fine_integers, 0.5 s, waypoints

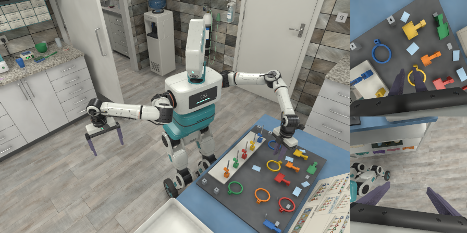R 170 -603 234, 0 0 -100, 0 -100 0, 128. L 575 219 59, -1 0 -100, 99 -11 -1, 27. Base. Camera 1039 -670 1079, -68 36 -64, 50 86 -5
17008,-60320,23428,31411,5,4,12800,57454,21850,5866,-23343,-20940,56,2684,0,0,0

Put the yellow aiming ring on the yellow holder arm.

17011,-60330,23412,31416,2,0,12800,60288,22220,5802,-23421,-20872,-36,2684,-2,-2,0
